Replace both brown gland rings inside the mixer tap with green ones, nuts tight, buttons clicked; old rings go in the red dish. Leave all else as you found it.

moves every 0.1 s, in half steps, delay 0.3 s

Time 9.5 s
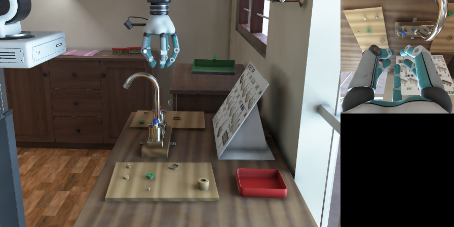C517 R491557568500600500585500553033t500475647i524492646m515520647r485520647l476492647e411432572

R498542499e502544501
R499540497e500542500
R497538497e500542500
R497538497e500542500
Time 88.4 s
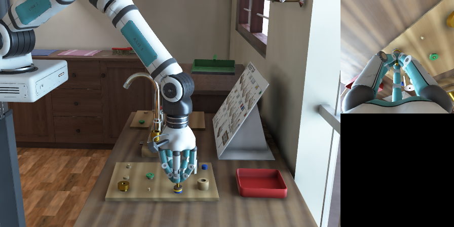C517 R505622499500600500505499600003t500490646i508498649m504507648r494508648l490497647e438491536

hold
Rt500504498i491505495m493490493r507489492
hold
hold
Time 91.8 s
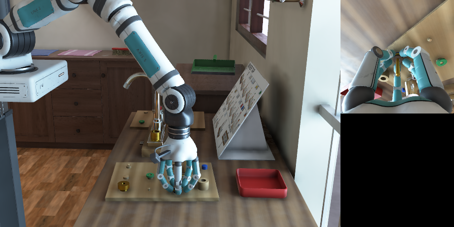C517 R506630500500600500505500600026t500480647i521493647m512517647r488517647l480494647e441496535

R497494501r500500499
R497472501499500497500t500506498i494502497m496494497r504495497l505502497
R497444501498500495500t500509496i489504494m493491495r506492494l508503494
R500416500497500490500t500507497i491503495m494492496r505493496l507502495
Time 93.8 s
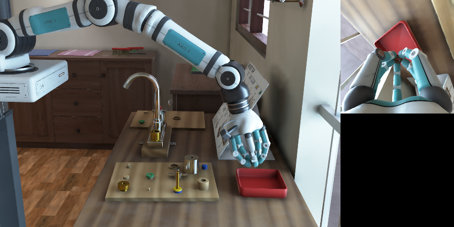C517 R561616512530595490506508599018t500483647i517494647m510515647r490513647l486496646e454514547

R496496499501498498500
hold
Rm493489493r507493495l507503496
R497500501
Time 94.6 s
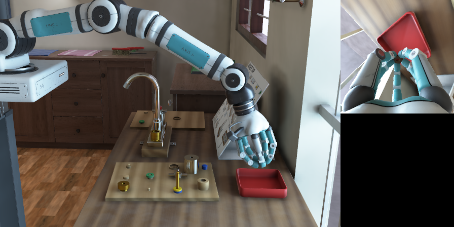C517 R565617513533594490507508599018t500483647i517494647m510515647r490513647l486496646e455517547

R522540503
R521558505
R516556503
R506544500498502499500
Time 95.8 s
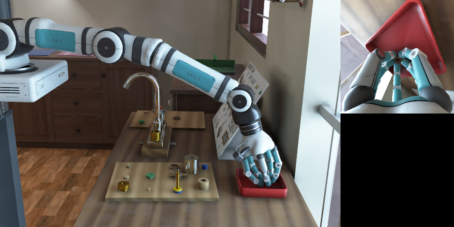C517 R570632514532594489508509599018t500483647i517494647m510515647r490513647l486496646e457539548

Rt500502499i498501499m498497498r502498499l502501499
R496498499500498500500t500499500i501500500m500501500r499500500l499500500
hold
Rt500499500i501500500m501500500r500501500l499500500
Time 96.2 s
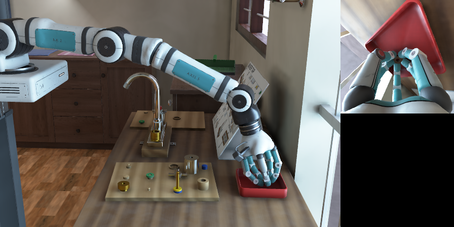C517 R570632514532594489508509599018t500483647i517494647m510515647r490513647l485496647e457539548

R497494501t500499500i501499500m501500500r500501500
R497470501502500501500t500497499i504499500m502502499r499503499l497499499
R494444500503500503500t500494499i507498499m505506499r496505499l493497499
R475444500502500505500t500494500i506498500r496506500l492497500
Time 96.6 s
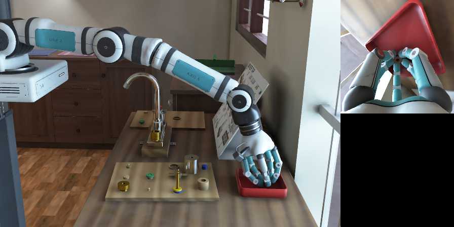C517 R570632514532594489507509599022t500481647i518494647m511516647r488515647l484495647e457539548

R453466503502500507500i504499500m503503500r497504500
R443476506502500507500t500498500i501500500
R432480506502500507500
R415482507503500510500
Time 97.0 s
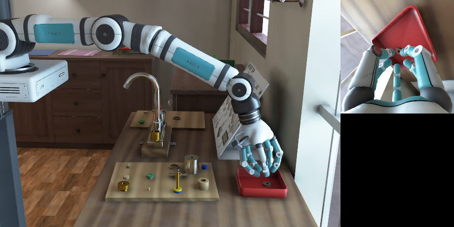C517 R567623514530595491506507600033t500476647i524492646m515521646r486519647l478493646e457530547

R401484506504500512500
R394486508504500512500
R392490507504500512500
R390494506504500514500
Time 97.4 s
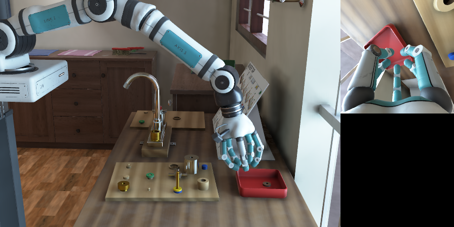C517 R551619515524597493506506600035t500475646i524492646m515521646r485520646l476493647e452509547

R390496506504500514500
R389496508504500514500
R392498507504500512500
R392502507504500512500
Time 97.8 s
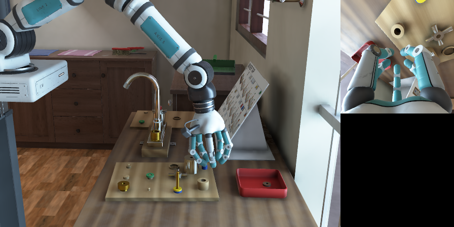C517 R528618517516599495506504600035t500475646i524492646m515521646r485520646l476493647e444492547

R392504507504500514500
R392508507502500513500
R404514507502500511500
R428518505504500508500
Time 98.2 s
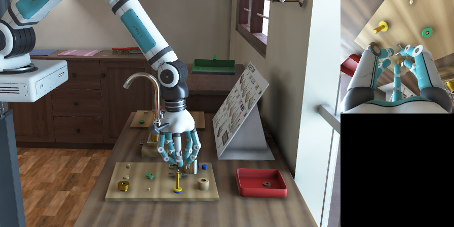C517 R504618519508600498505502600035t500475646i524492646m515521646r485520646l476493647e436481547

R457516502502500505500
R480510502
hold
hold
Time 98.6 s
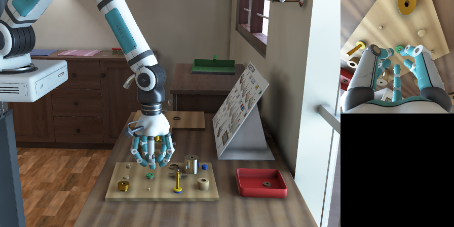C517 R486621521501600500506500600035t500475646i524492646m515521646r485520646l476493647e431476546

hold
R498498499
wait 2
R499522497
R498542495
R497542497
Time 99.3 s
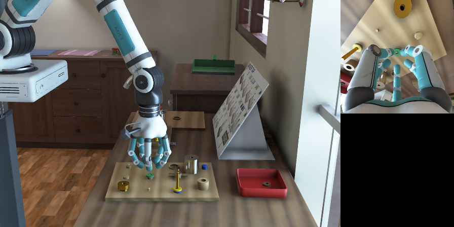C517 R485622521500600500505500600035t500475646i524492646m515521646r485520646l476493647e431476546

R498528499500502500500
R498514499
hold
hold
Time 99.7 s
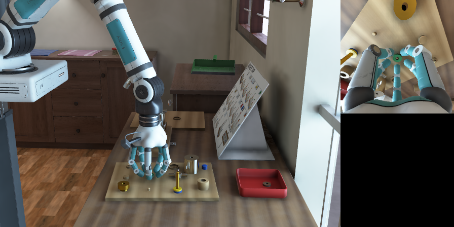C517 R485629520500600500506500600035t500475646i524492646m515521646r485520646l476493647e434481544

hold
R497498501
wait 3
Rt500503500i497501500m499498500r502498500l504501500
R498498499500498500500t500505500i496501500m498497500r503496500l505501500
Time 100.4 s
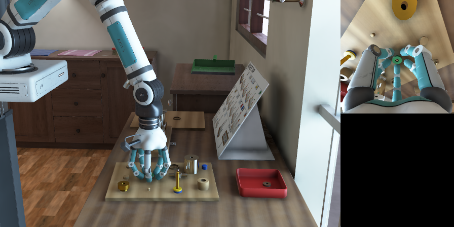C517 R485631520500600500506500600035t500475646i524492646m515521646r485520646l476493647e435482543

Rl505501500
Rt500505500i496501500m498497500r503496500l506502499
Rt500505500i496501500m498497500r503496500l505502500
Rt500505500i496502500m498497500r503496500l505502500
Rt500505500i496502500m498497500r503496500l505501500
R498496499500498500500t500499499i496502500m497497500r500500499l506502499
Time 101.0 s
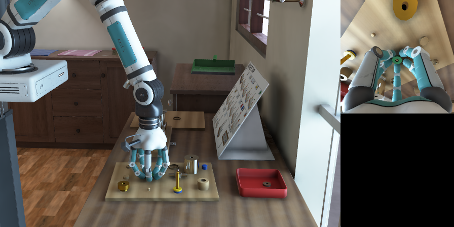C517 R485631520500600500505500600026t500480646i521493646m513518646r488517647l481494647e435482543

R498482499t500499499i499500500m499498500r500500499l501500499
R501464496t500505498i495501498m498496498r504494497l506502497
R516444484t500509497i491503495m495493495r507490495l510503494
R532434469t500508497i492503495l509503495
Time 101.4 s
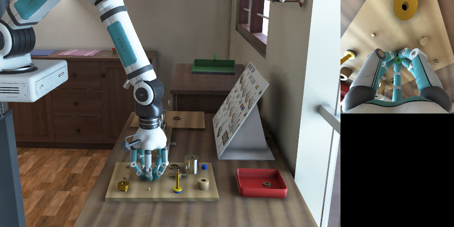C517 R485630520500600500505500600021t500483647i517495647m511516647r489515648l484495648e435482543

R549440451500502500500t500506497i493502496m496495497r504493496l507502496
R558454442
R564466437m497495497
R559474440r505493496
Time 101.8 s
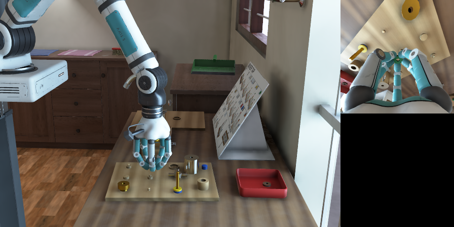C517 R488620517500600500505500600019t500484647i517495647m511515646r490514647l486495647e431477544

R543484454
R529490470
R513494486
hold
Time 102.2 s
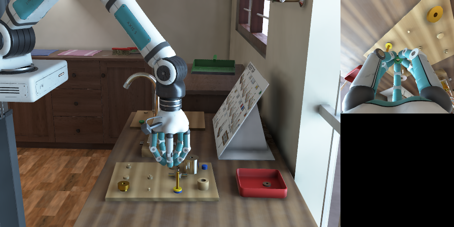C517 R501612504500600500505500600019t500484647i517495647m511515646r490515647l486495647e434482540

hold
R499498502
hold
Ri494502497l506503497
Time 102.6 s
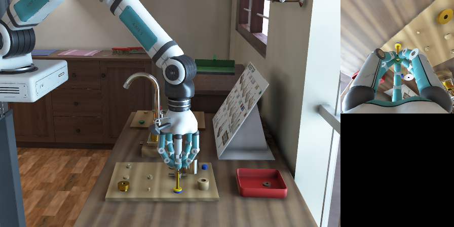C517 R505611500500600500505500600019t500484647i517495647m511515646r490515647l486495647e435485538

hold
hold
R498514499
R498530499
